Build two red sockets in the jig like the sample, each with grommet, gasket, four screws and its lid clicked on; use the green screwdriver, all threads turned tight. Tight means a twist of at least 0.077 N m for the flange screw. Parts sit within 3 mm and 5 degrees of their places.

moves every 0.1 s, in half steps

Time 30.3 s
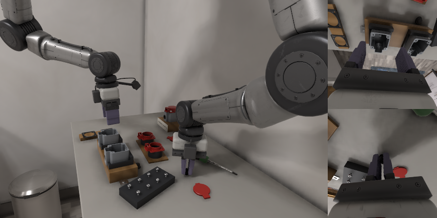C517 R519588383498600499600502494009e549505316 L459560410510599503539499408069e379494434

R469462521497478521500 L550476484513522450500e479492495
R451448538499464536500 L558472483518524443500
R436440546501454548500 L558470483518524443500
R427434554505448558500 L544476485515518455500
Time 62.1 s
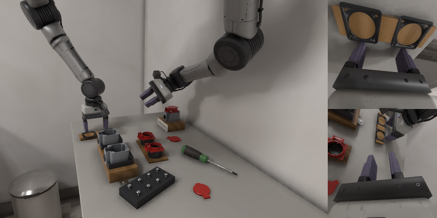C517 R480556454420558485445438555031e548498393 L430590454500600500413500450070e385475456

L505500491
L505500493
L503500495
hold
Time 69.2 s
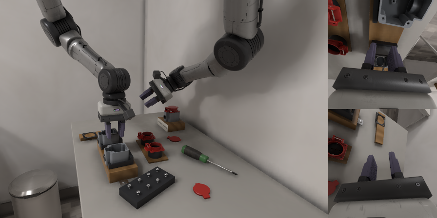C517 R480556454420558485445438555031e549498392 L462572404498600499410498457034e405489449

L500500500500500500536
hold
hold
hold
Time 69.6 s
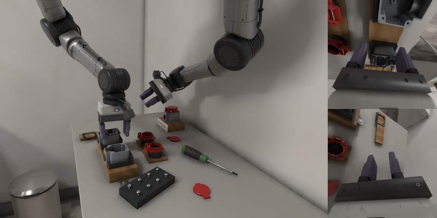C517 R480556454420558485445438555031e549498392 L462572404498600499410498457066e405489449

hold
L499500504
L493500517498500502500
L485500533497500505500
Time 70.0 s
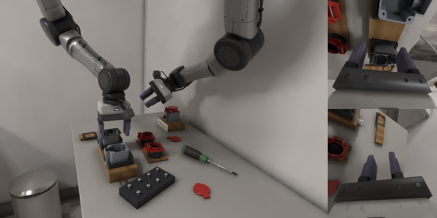C517 R480556454420558485445438555031e549498392 L460572406497600499410497457070e404488449

L483500537
L486500528
L488500514500500502500
L490500501
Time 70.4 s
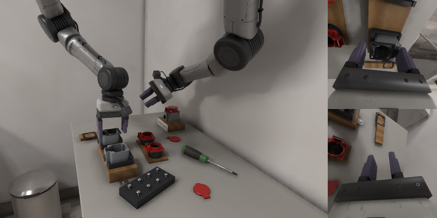C517 R480556454420558485445438555031e549498392 L458572411495600498410495457070e401485452

L491500495
L489500494
L489500496
L489500496
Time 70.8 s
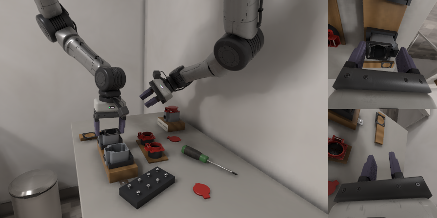C517 R480556454420558485445438555031e549498392 L455572410495600498410495457070e400486452

L489500496
L491500495
hold
hold
hold
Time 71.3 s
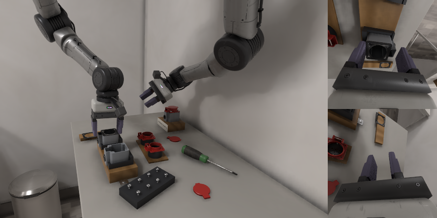C517 R480556454420558485445438555031e549498392 L454572409495600498410495457070e398486451

L500492500
L501484504
L492476513
L480474527500498498489
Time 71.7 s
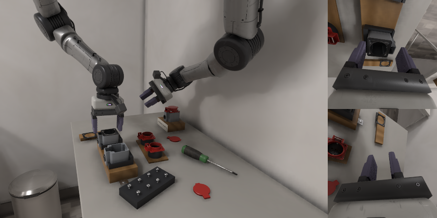C517 R480556454420558485445438555031e549498392 L454569410495600498410495457070e397484453

L458482543501496496500e453464521
L442496555501494496500
L433524563502494498500
L434548561502494498500
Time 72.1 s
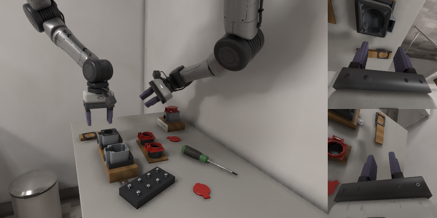C517 R480556454420558485445438555031e549498392 L445568419498600499411497454059e386477456

L447564549501494496500
L459566537501496496500
L473554524502498498500
L484536515502498500500
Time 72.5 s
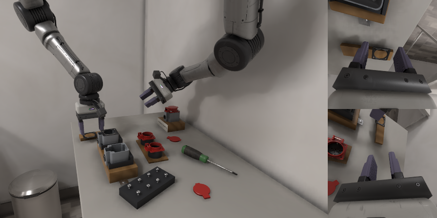C517 R480556454420558485445438555031e549498392 L434582429500600500413500451059e381478453

L495516507
hold
L500500500
L500500500
L500502500
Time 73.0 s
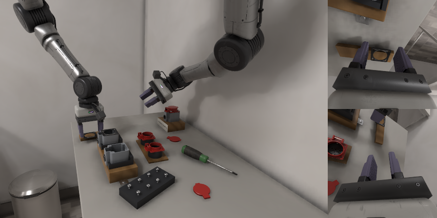C517 R480556454420558485445438555031e549498392 L433584430500600500413500451059e381478452

L500514500
L502528498
L502528498
L502518498
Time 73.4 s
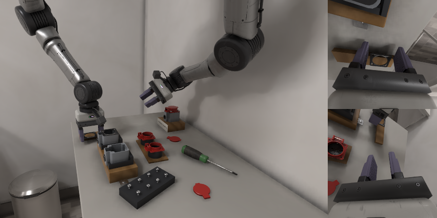C517 R480556454420558485445438555031e549498392 L433589430500600500413500451059e383481451

L498508502
L498504500
hold
L500500500500500500465
hold
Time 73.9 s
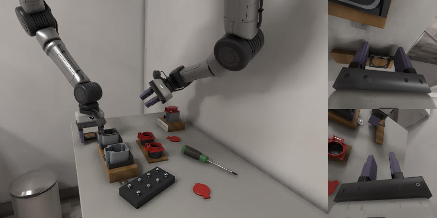C517 R480556454420558485445438555031e549498392 L433589430500600500413500451059e383482450

hold
hold
hold
hold
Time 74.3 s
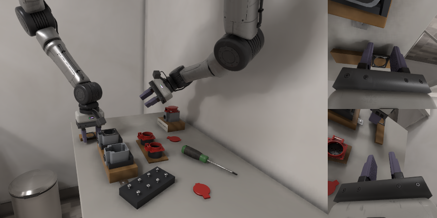C517 R480556454420558485445438555031e549498392 L433589430500600500413500451036e383482450

hold
hold
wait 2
L500490498
L501476496
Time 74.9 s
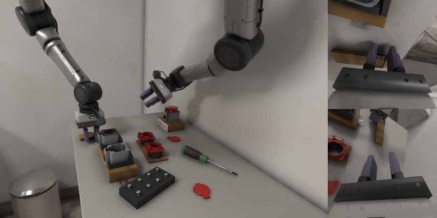C517 R480556454420558485445438555031e549498392 L433589430500600500413500451026e383481451

L509452491e492478515
L519432479500502500500
L532418461
L544418443498502500500
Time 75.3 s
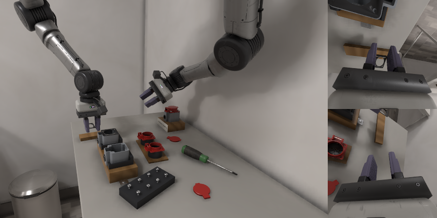C517 R480556454420558485445437555031e549498392 L436576425500600500413500451026e381477454

L558436427498502502500
L570460415500504502500
L578482401
L581494395498504500500e592560468
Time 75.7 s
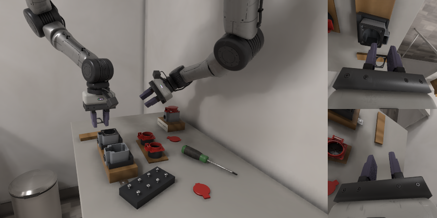C517 R480556454420558485445438555031e549498392 L450566408499600500412499453026e391484451

L581498395498504500500
L580500399498504502500
L574502404498504502500
L568502413
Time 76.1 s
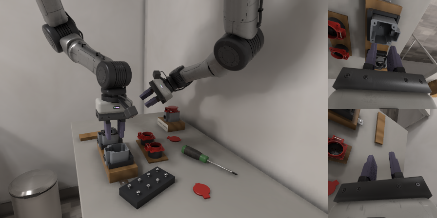C517 R480556454420558485445438555031e549498393 L467566387498600499410497456026e411495441

L551500436500502500500
L532500459500502500500
L514500484
L503500495
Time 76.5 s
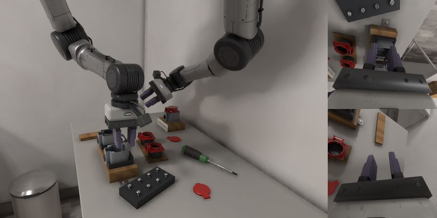C517 R480556454420558485445438555031e549498393 L474566377497600499410497457026e420500434

hold
hold
L500510500
L500520500
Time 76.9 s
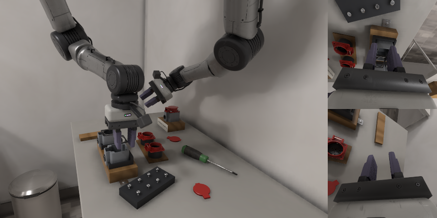C517 R480556454420558485445438555031e549498392 L474567378497600499410497457026e420500434

L500528498
L500528500
L500522500
L498512500
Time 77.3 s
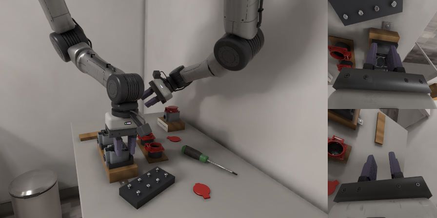C517 R480556454420558485445438555031e549498392 L474572377498600499410497457026e420501432

hold
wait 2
L500500498500500500540
L500500498500500500540
L500500498498500500540
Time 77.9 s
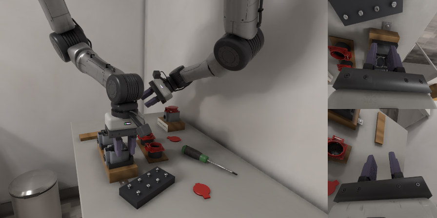C517 R480556454420558485445438555031e549498392 L474572377498600499410498457026e420501432

L498500500498500500540
L498500502500500500540
L500500500500500500540
L500500500500500500540
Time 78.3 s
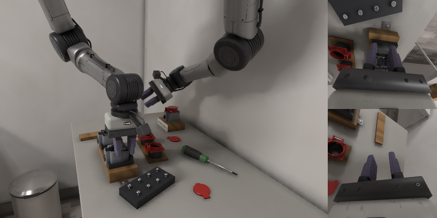C517 R480556454420558485445438555031e549498392 L474572377498600499410498457026e419501432

L500500500500500500540
L500500500500500500538
hold
hold
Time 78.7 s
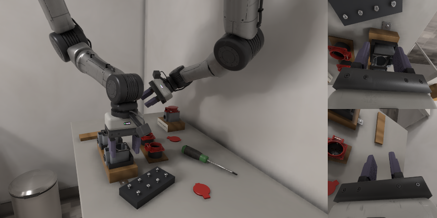C517 R480556454420558485445438555031e549498392 L474572377498600499410498457059e419501432

hold
hold
hold
L498500502
L492500515498500502500
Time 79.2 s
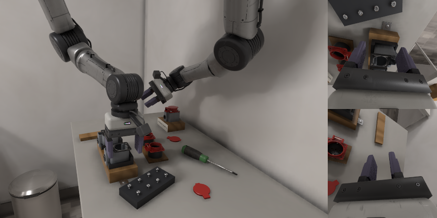C517 R480556454420558485445438555031e549498392 L474572377498600499410498457070e419501432

L484500531499500506500e492484526
L483500537499500504500
L486500530
L488500514
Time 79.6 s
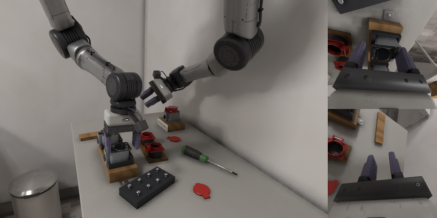C517 R480556454420558485445437555031e548498392 L471572384495600498410495457070e417498437

L490500501
L491502495
L489500496
L489500496
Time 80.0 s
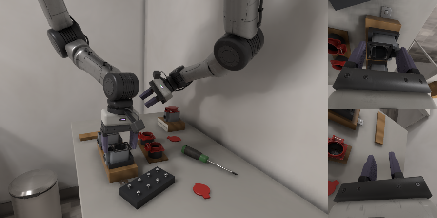C517 R480556454420558485445438555031e548498392 L469572384495600498410495457070e415498437

L489500496
L491500493
L491500495
hold
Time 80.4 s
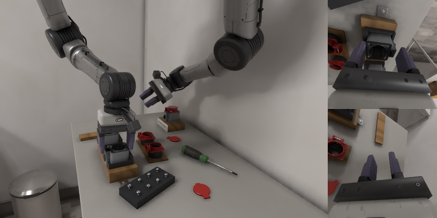C517 R480556454420558485445438555031e548498392 L467572382496600498410495457070e414498437

hold
L500500500
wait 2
L502494502500498500500
L507488503500494500500
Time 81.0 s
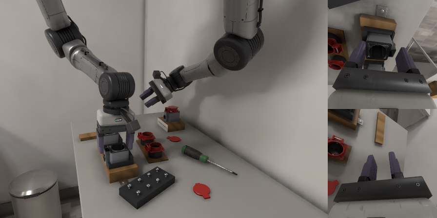C517 R480556454420558485445438555031e548498392 L467572383495600498410495457070e413498437

L516482512502482500500
L526482522502466500490
L539486532502444500500
L549494543504426499500
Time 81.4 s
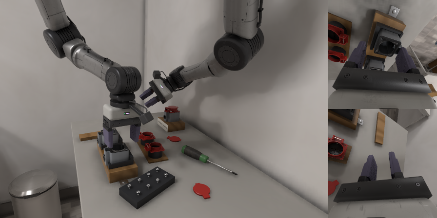C517 R480556454420558485445438555031e548498392 L472568387496600498423496436070e412499436

L556500548504414499500e498516476
L558506552504410499500e504518473
L561514554504408497500e509520466
L558524552506408497500e514520459
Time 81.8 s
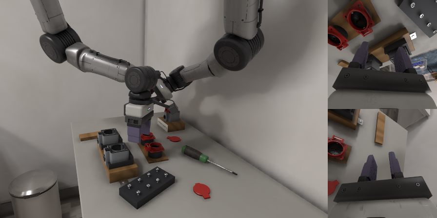C517 R480556454420558485445438555031e549498392 L484570398498600498477498403060e413503430

L554530547504416497500e520520459
L548530539502426498500e525516462
L535524531502446498500
L523516519502466498500
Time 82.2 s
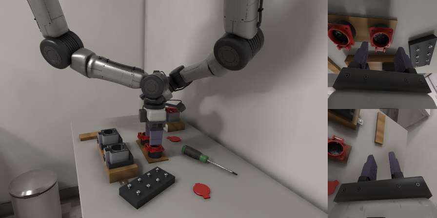C517 R480556454420558485445438555031e548498393 L494576406499600499530500405060e418506423

L511508508502484498500
hold
hold
hold
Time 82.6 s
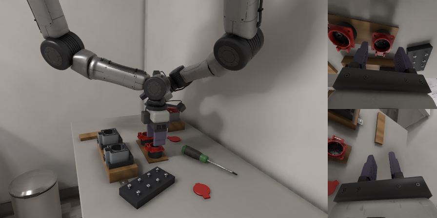C517 R480556454420558485445438555031e548498392 L495577407500600500537500407060e418506422

L500512500
L500524500
L500530500
L500526500
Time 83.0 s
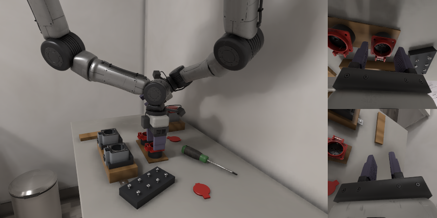C517 R480556454420558485445438555031e548498392 L495581407500600500536500407060e419507420

L500516500
hold
hold
L500500500500500500475
hold
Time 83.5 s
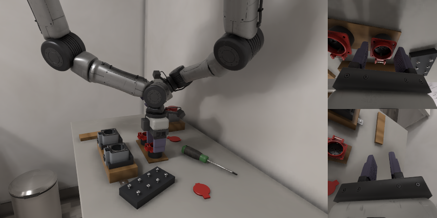C517 R480556454420558485445438555031e548498393 L495583407500600500536500407060e420507420

hold
hold
hold
hold
